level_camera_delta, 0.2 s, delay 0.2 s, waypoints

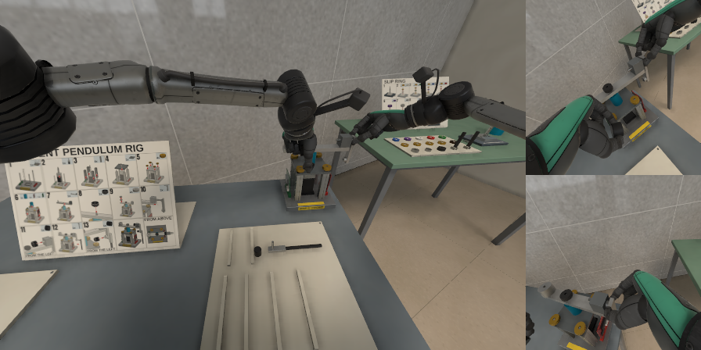R 274 225 508, -70 71 -2, -4 -1 100, 5, tips 15 33 125, 15 61 125, 7 45 63, -10 43 56, -22 42 51. L 114 247 401, 18 98 -2, -13 1 -99, 11, tips 15 -28 124, 16 -66 125, 6 -44 65, -10 -42 58, -22 -41 52. Base. Head 6 21. Camera 1210, -2 57 82, 100 3 0

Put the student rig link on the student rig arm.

R498500504500498500495t500513496i502487495m500499501r500500501l500500500 L500500501500501500489t501493498i501508498m500500501r500500500l500500500 B500500500
